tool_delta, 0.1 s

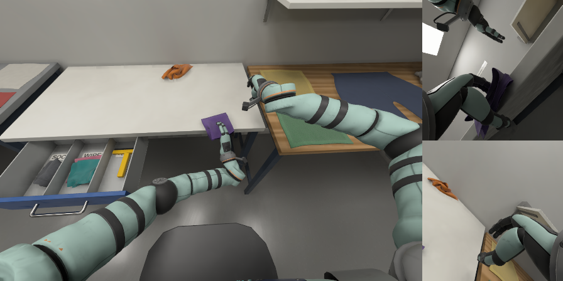R 158 343 468, -3 87 50, -5 -50 86, 44, tips 12 11 104, 18 67 106, 3 67 105. L 44 501 398, -30 31 90, 9 95 -30, 63, tips 13 -2 105, 18 -77 106, 3 -78 105. Base. Head -3 45. Camera 1310, 1 82 57, 100 -1 0

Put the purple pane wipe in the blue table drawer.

R500500500500500500501t500500500i500500500m500500500 L499499498500500500492t500497500i500503500m500505500 B500500500
